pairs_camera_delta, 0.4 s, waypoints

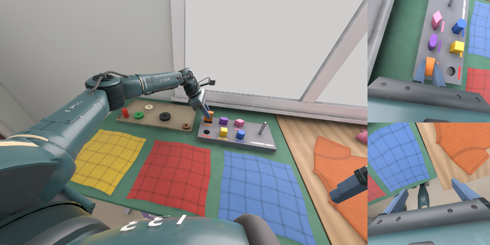R 357 159 251, 0 75 66, 91 27 -31, 110. L 119 -38 654, 55 70 45, -23 65 -73, 17. Base. Head 24 41. Camera 1250, 0 -75 -66

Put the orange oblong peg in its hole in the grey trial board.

R: position x=+0 y=+0 z=+0 | L: position x=+0 y=+5 z=+4 grip=-17 | base forward=+0 left=+0 turn_left=+0.0
